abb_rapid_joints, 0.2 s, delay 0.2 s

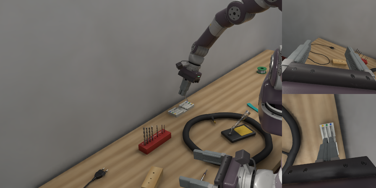R joints 17 50 58 34 -141 -33 -124, 553 -261 107, 26 28 -92, 94 -29 18, 3. L joints 102 64 32 119 -96 -81 149, 247 368 251, 100 5 -7, 5 -100 7, 94. Torso joints 916. Camera 13 945 796, 48 -75 -46, -86 -51 -7
T_ROB_R: MoveAbsJ [17.3,50.3,58.4,33.8,-141.0,-33.3,-124.3], vmax, fine, tool0;
T_ROB_R: g_MoveTo 3.4;
T_ROB_L: MoveAbsJ [102.2,63.8,31.7,119.2,-95.7,-81.3,149.3], vmax, fine, tool0;
T_ROB_L: g_MoveTo 94.0;
Set_torso [916.3];

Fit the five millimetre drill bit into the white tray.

T_ROB_R: MoveAbsJ [17.2,55.0,56.8,31.5,-140.3,-32.7,-125.2], vmax, fine, tool0;
T_ROB_R: g_MoveTo 0.3;
